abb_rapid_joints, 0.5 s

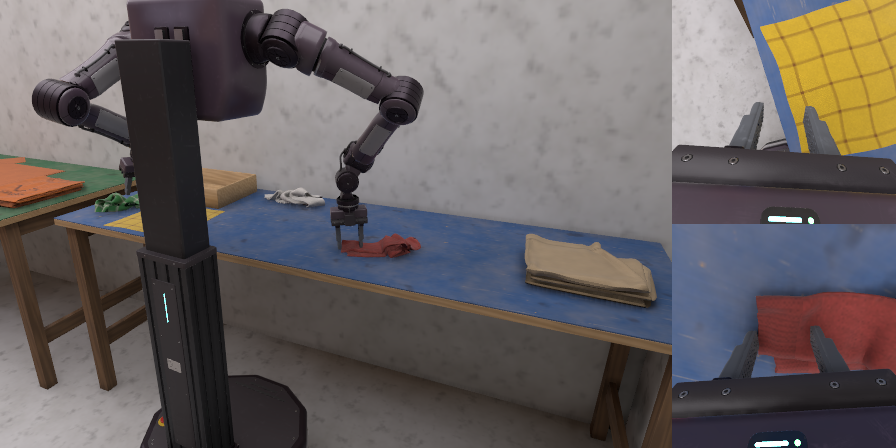R joints 46 54 -97 95 -47 -31 90, 334 -269 19, 3 -5 -100, 52 -85 6, 56. L joints -66 -2 14 135 29 -58 37, 130 421 156, 8 46 -88, 94 -32 -8, 43. Torso joints 908. Base. Camera -869 -831 576, 84 43 -35, 45 -89 0
T_ROB_R: MoveAbsJ [45.8,54.4,-96.6,95.3,-47.0,-31.3,89.8], vmax, fine, tool0;
T_ROB_R: g_MoveTo 55.9;
T_ROB_L: MoveAbsJ [-66.3,-2.5,14.1,135.2,28.5,-57.7,37.2], vmax, fine, tool0;
T_ROB_L: g_MoveTo 43.0;
Set_torso [908.3];
Set_base [0.0,0.0,0.0];

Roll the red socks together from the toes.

T_ROB_R: MoveAbsJ [45.3,53.4,-96.8,94.1,-46.4,-31.8,89.5], vmax, fine, tool0;
T_ROB_R: g_MoveTo 47.5;
T_ROB_L: MoveAbsJ [-66.2,-2.4,14.0,135.2,28.7,-57.8,37.1], vmax, fine, tool0;
Set_base [0.1,0.1,0.0];
